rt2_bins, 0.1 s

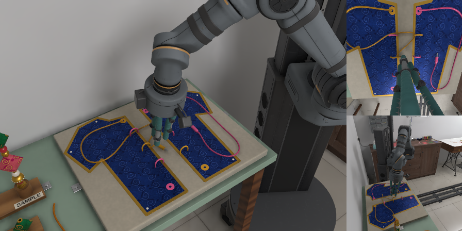R 148 -497 44, -14 -13 -98, -95 29 10, 22. Base. Camera 801 -478 715, -74 2 -67, 5 100 -2

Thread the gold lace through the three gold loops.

0 126 127 126 128 128 135 211 128 128 128
